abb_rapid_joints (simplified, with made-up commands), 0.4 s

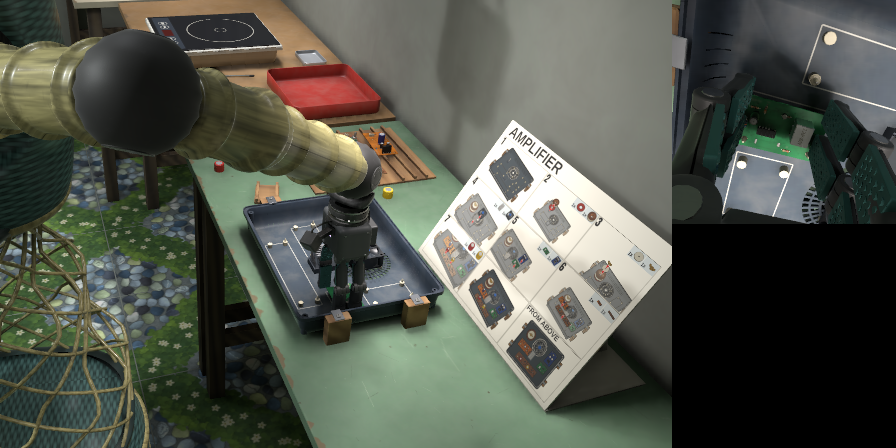R joints 129 54 30 117 99 57 40, 635 -349 39, 0 0 -100, -16 99 0, 54. Torso joints 604. Base. Camera 366 -1292 822, 22 80 -55, 98 -21 8
MoveAbsJ [128.6,54.0,30.2,117.1,99.5,57.2,39.5], v10, fine, tool0;
g_MoveTo 54.1;
Set_torso [603.9];
Set_base [0.0,0.0,0.0];

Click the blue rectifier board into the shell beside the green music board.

MoveAbsJ [130.0,49.6,34.9,117.7,104.3,59.8,33.3], v200, fine, tool0;
